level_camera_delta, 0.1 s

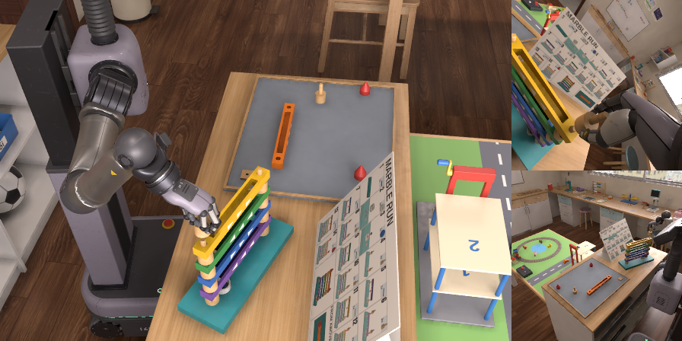R -132 852 708, 0 100 0, 94 0 -35, 25, tips 14 20 105, 18 59 106, 4 56 105, -9 34 56. Base. Camera 1961, -2 71 70, 100 3 0

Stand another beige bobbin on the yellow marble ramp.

R499509499502500499485t501514496i500493499m500494498 B500500500
